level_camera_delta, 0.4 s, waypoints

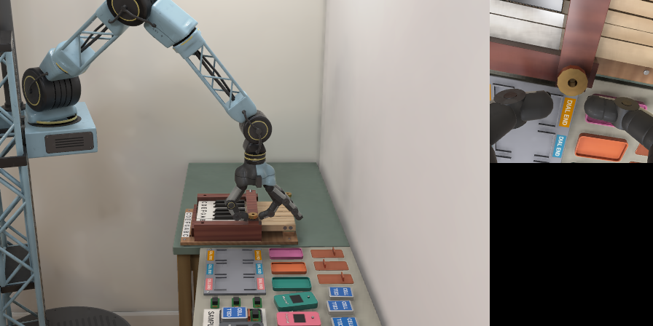R 31 746 1686, 0 100 0, 99 0 17, 28, tips 0 -29 158, 30 124 157, 0 22 159, -30 124 157. Camera 833, 0 32 95, 100 0 0

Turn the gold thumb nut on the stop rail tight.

R515499515500492500505t500501500i500500500m500505501r500500500
